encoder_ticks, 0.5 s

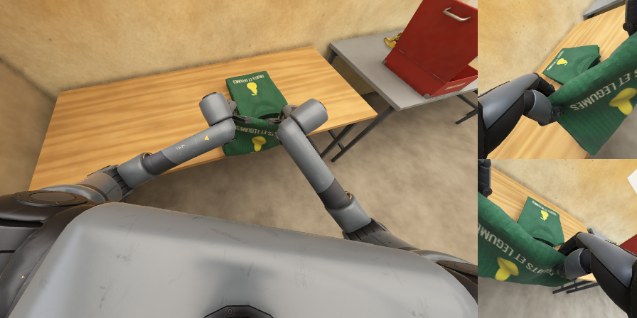R joints 14 22 -35 118 1 -83 42, 544 -99 194, 7 1 -100, 100 4 7, 2, tips 14 45 123, 25 63 125, 6 65 124, -14 58 120. L joints 21 37 -44 121 7 -84 60, 538 110 190, 7 0 -100, -100 -4 -7, 2, tips 18 -43 121, 25 -61 125, 6 -61 126, -13 -54 122. Torso joints 755. Base. Head 9 62. Camera 114 10 691, 46 7 -88, 16 -99 0
2213,2302,1655,3389,2058,1098,2531,2,14,45,123,25,63,125,6,65,124,-14,58,120,2287,2469,1547,3419,2124,1098,2731,2,18,-43,121,25,-61,125,6,-61,126,-13,-54,122,755,0,0,2048,2150,2754

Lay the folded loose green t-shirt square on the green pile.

2255,2266,1613,3347,2056,1112,2523,0,23,82,100,23,40,115,6,52,119,-14,56,119,2226,2512,1595,3461,2118,1092,2745,0,23,-74,104,23,-36,114,6,-47,119,-13,-53,121,755,0,0,2004,2150,2754
